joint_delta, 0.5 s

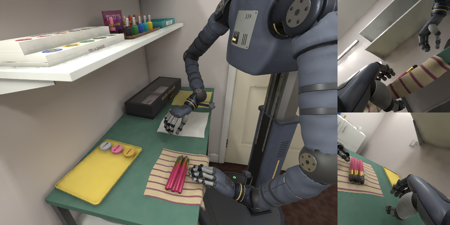R joints 27 43 -96 113 -51 -50 98, 370 -44 522, 43 26 -87, 74 45 50, 29, tips 15 24 125, 21 69 125, 4 69 125, -13 69 122, -27 71 109. L joints 8 36 -93 60 -115 -91 160, 331 182 456, 85 -40 -34, -31 15 -94, 69, tips 15 -5 125, 21 -89 126, 4 -90 125, -13 -90 121, -28 -91 109. Torso joints 830. Base. Camera 476 633 1021, -11 -86 -50, -99 16 -6

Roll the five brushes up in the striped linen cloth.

R500500500500500500500501t500500500i500500500m500501500r500500500l500500500 L494516498523497496491499t500500500m500499500r500500500l500501500 B500500500
